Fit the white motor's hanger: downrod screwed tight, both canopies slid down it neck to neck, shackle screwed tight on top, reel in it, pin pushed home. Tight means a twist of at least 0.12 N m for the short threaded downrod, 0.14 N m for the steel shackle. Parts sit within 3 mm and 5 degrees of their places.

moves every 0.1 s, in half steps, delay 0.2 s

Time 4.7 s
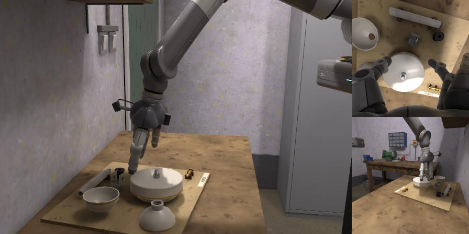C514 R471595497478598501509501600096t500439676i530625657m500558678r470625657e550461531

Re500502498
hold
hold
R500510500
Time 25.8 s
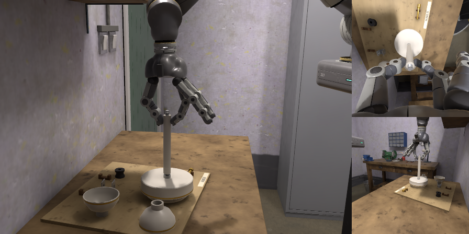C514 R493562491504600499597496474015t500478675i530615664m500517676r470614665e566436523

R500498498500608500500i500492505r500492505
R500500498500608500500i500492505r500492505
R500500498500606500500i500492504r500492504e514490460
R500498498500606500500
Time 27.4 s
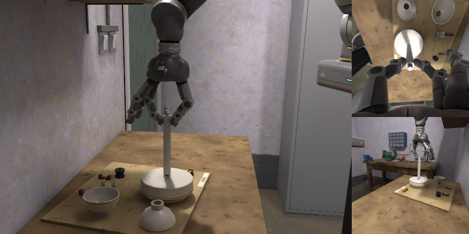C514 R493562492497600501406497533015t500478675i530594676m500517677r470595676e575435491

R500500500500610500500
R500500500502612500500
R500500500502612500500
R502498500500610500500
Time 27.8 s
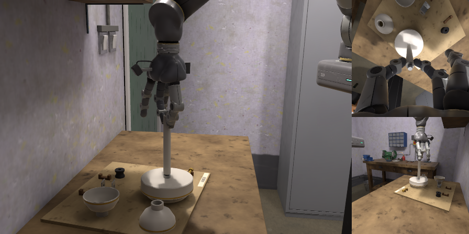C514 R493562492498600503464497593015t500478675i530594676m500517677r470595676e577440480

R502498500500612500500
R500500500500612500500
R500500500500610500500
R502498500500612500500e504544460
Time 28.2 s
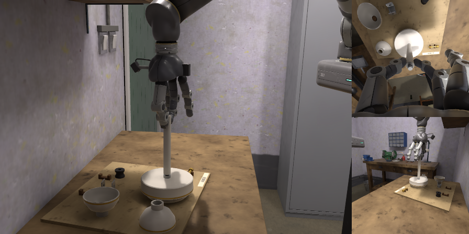C514 R493562492502600503548496588015t500478675i530594676m500517677r470595676e578448470

R500500500500612500500
R500500498500610500500
R500498500500594500500
R500498500500568500500
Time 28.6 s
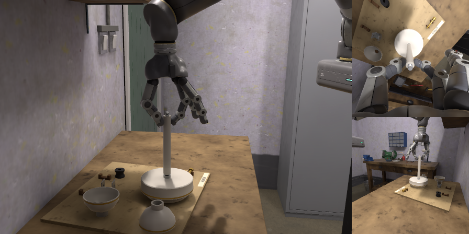C514 R493562492504600501598496520015t500479675i530594676m500517677r470595676e579458462

R500498498500540500500
hold
R500498500500502500500
hold
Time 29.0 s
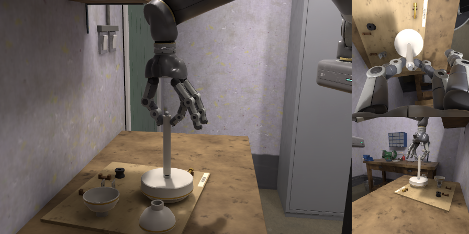C514 R493562491504600499594496466015t500478675i530594676m500517677r470595676e579464458

Rt500513495m500482492
Rt500506498m500491497
Rt500499500m500500501
R500498500500486500500t500498500m500501500
R500500500500464500500t500497500m500502500
R500502500500436500500m500502499
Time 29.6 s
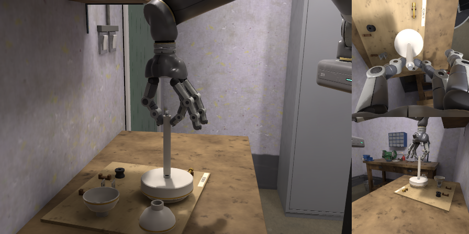C514 R493562491504600499594496465017t500478676i530594676m500518677r470595676e579464458

R500500502500410500500t500498500i500504498m500503500r500504498
R500498502500394500500t500499500
R500498502500390500500i500509496r500509495
R500500502500388500500i500514493m500502500r500515492
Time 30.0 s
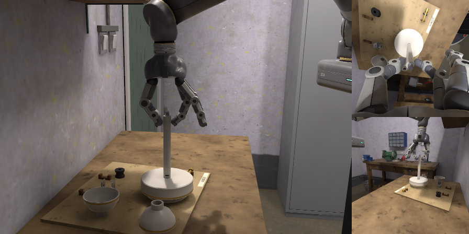C514 R493562491504600500599496511022t500475676i530595676m500520677r470595676e578458462

R500500500500388500500t500499500i500520488m500502501r500516491
R500498500500390500500i500518488m500502501r500514491
R500498500500390500500i500513491r500512490
R500500500500390500500i500507494m500501500r500509492e500468537
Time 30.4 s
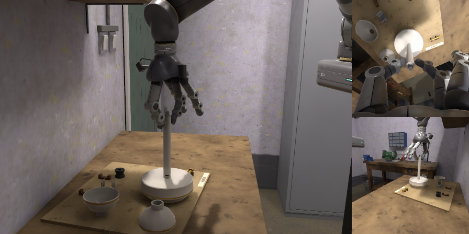C514 R493562492502600503556496583025t500474676i530610668m500523677r470611668e578449469

R500500502498390500500i500503497r500507495
R500500500498390500500i500503497
R498498500500390500500
R500498500500390500500
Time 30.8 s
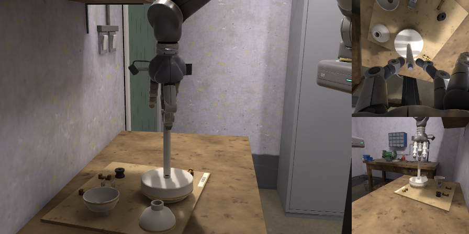C514 R493562492499600504474496596027t500474676i530621661m500524678r470623658e577441478

R500498500500388500500i500505496
R500500500500390500500
R500500500500390500500i500502498
R500500500500390500500e491488543
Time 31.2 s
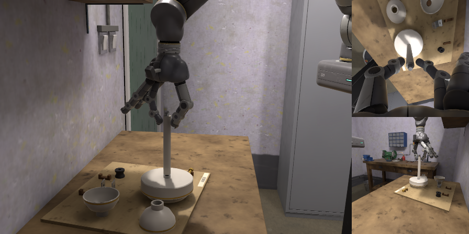C514 R493562491496600502409496542027t500474676i530623659m500524678r470625657e576436490

R500500500500390500500
R500500500500390500500
R500498500500390500500
R502500500500390498500
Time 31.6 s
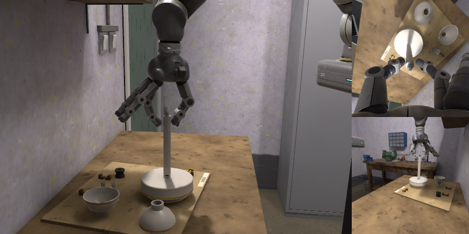C514 R493562491496600499409496459027t500474676i530625657m500524678r470625657e573433500

R502500500500392498500
R500500500500396500500
R500500500500396500500
R502500502500396500500
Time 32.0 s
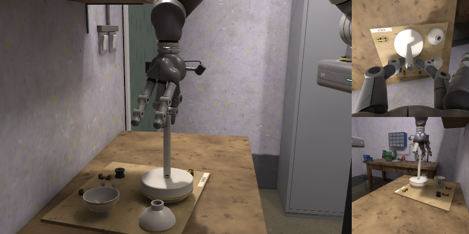C514 R493562491499600496471496404028t500474676i530625657m500524678r470625657e570433510

R500500502500394500500e489508527
R500500500500394500500
R500500498500392500500
R500500500500400500500
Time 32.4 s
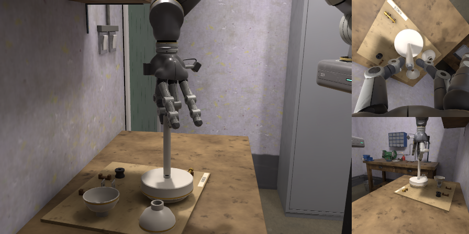C514 R493562491502600497550497413028t500474676i530625657m500524678r470625657e568434517

R500500502500424500500
R500500502500452500500
R500500500500480500500
R500500500
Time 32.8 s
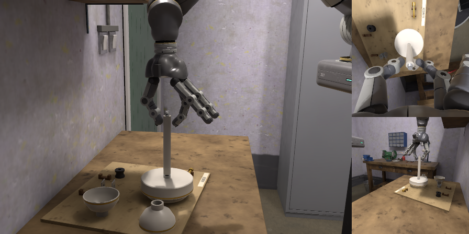C514 R493562491503600499595497469028t500474676i530625657m500524678r470624657e566436523

hold
hold
R500500500500500500500t500505500m500495500
hold
Rm500495500
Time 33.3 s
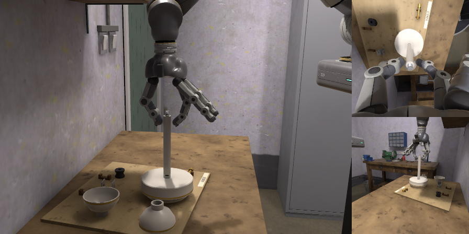C514 R493562491503600499598497478027t500474676i530625657m500524678r470624657e566436524

Rt500505500m500495500
Rt500499500m500495500
R502500500500504500500t500505498i500498502m500492497r500498502
R502500500500522500500t500511496i500493506m500484493r500493506
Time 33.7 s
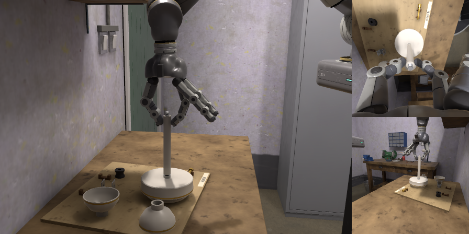C514 R493562491503600499598497478018t500478676i530625657m500519678r470624657e566436524

R500500500500544500500t500516494m500479490
R500500500500574500500i500492506r500492506
R500500500500600500500t500516494i500492506m500479491r500492506
R500500498500608500500i500492506r500492506
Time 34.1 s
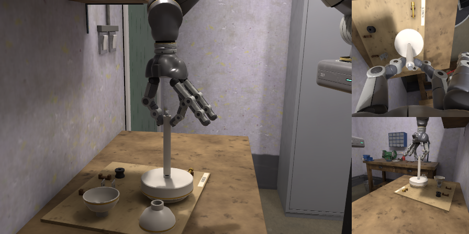C514 R493562491503600498589497455015t500479676i530619662m500517678r470618662e566436522

R500500498500606500500i500492505r500492505
R500500498500606500500i500492505r500492505e513492463
R502500498500606500500i500492505r500492505
R500500498500606500500i500492505r500492505
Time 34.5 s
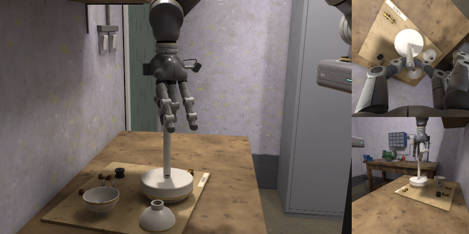C514 R493562491501600497527497404015t500479675i530608669m500517678r470608670e568434516

R500500500498604500500
R500500498500604500500
R500500498500606500500
R500500498500608500500
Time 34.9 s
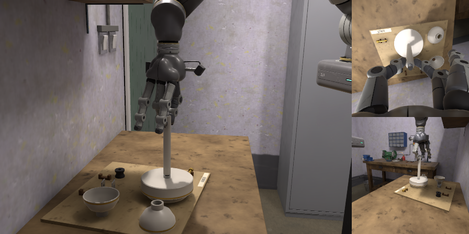C514 R493562491498600497448496414015t500479675i530600674m500517678r470600675e571433508

R500500498500608500500e514506448
R500500498500610500500
R500500498500610500500
R500500498500610500500
